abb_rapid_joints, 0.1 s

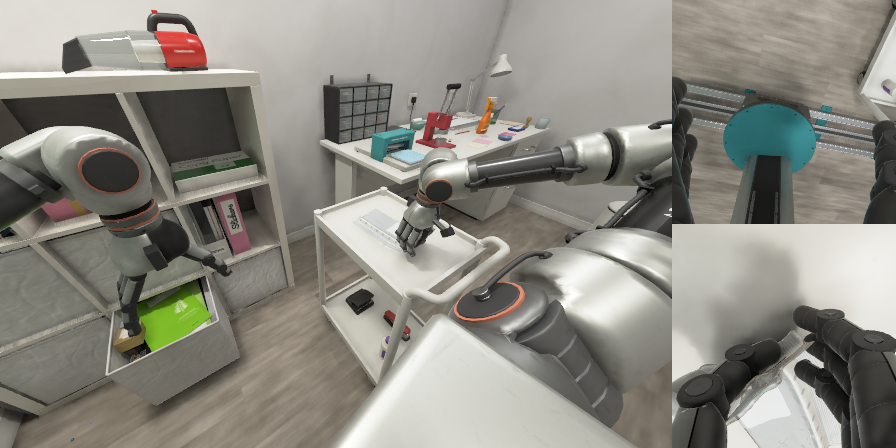R joints 40 120 -49 139 98 -67 -45, 320 -550 719, 7 -3 -100, 30 95 0, 15, tips 0 -11 144, 23 15 150, 0 22 151, -23 14 150. L joints 93 8 -73 84 -89 108 -13, 483 -29 814, 0 0 -100, 0 -100 0, 126, tips 0 76 145, 23 -74 147, 0 -74 147, -23 -74 147. Torso joints 399. Base. Camera 114 -59 1145, 59 -55 -59, -68 -73 0
T_ROB_R: MoveAbsJ [39.7,119.9,-49.0,139.2,98.2,-66.9,-45.4], vmax, fine, tool0;
T_ROB_R: g_MoveTo 15.4;
T_ROB_R: Set_thumb [0.0,-11.1,144.1];
T_ROB_R: Set_index [23.0,15.3,150.2];
T_ROB_R: Set_middle [0.0,22.1,151.3];
T_ROB_R: Set_ring [-23.0,14.3,149.6];
T_ROB_L: MoveAbsJ [92.8,8.2,-72.6,84.1,-89.0,108.0,-13.5], vmax, fine, tool0;
T_ROB_L: g_MoveTo 126.1;
T_ROB_L: Set_thumb [0.0,75.8,144.9];
T_ROB_L: Set_index [23.0,-74.1,146.5];
T_ROB_L: Set_middle [0.0,-74.1,146.5];
T_ROB_L: Set_ring [-23.0,-74.1,146.5];
Set_torso [399.0];
Set_base [0.0,0.0,0.0];

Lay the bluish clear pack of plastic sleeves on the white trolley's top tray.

T_ROB_R: g_MoveTo 115.7;
T_ROB_R: Set_thumb [0.0,-72.3,142.1];
T_ROB_R: Set_index [23.0,62.6,147.0];
T_ROB_R: Set_middle [0.0,65.4,146.6];
T_ROB_R: Set_ring [-23.0,64.7,146.5];
Set_base [0.0,0.2,0.0];
